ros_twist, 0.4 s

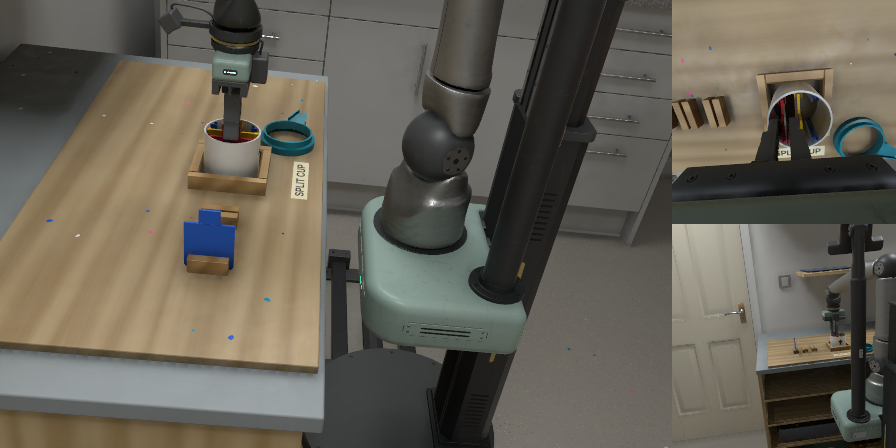R 362 115 98, 0 0 -100, 1 -100 0, 12. Camera 267 1041 569, -6 -83 -55, -99 0 12

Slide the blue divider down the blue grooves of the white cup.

twist: {linear: {x: 0.000, y: 0.000, z: 0.026}, angular: {x: 0.00, y: 0.00, z: 0.00}}
gripper: {position: 0.012}
